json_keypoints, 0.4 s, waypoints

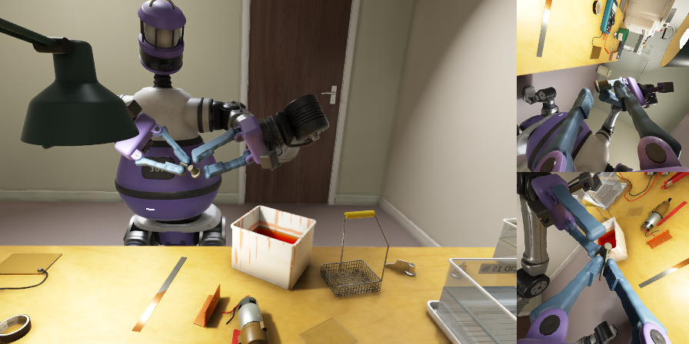R 630 185 210, 16 86 -49, 50 -50 -71, 2. L 645 234 222, 4 -90 -43, 53 -35 78, 36. Camera 1204 307 386, -95 5 -31, 4 100 4
{"right": {"points": [610.9, 82.7, 269.3, 624.4, 190.9, 218.0, 635.4, 179.9, 202.5]}, "left": {"points": [640.3, 342.1, 273.7, 660.0, 224.4, 243.1, 630.7, 243.8, 200.0]}}

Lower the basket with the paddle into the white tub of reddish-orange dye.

{"right": {"points": [610.8, 82.7, 269.4, 624.8, 190.5, 217.5, 634.9, 180.3, 203.1]}, "left": {"points": [608.1, 452.0, 303.1, 667.8, 357.3, 252.0, 628.8, 369.3, 214.3]}}
